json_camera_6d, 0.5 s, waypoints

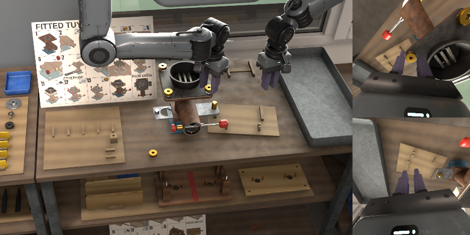R 302 -109 1685, -4 72 69, -91 26 -32, 18. L 105 -100 1652, -4 72 69, -75 -48 46, 33. Base. Camera 2075, 4 -72 -69
{"right": {"position": [0.302, -0.109, 1.685], "rotation": [0.406, 0.644, -0.648, -0.913, 0.256, -0.317], "gripper": 0.018}, "left": {"position": [0.105, -0.100, 1.652], "rotation": [-0.665, 0.500, -0.555, -0.746, -0.481, 0.460], "gripper": 0.033}, "base": [0.000, 0.000, 0.000]}

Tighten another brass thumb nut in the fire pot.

{"right": {"position": [0.303, -0.110, 1.686], "rotation": [0.406, 0.645, -0.647, -0.913, 0.257, -0.316], "gripper": 0.018}, "left": {"position": [0.106, -0.101, 1.652], "rotation": [-0.268, 0.661, -0.701, -0.963, -0.211, 0.169], "gripper": 0.000}, "base": [-0.001, 0.000, 0.000]}
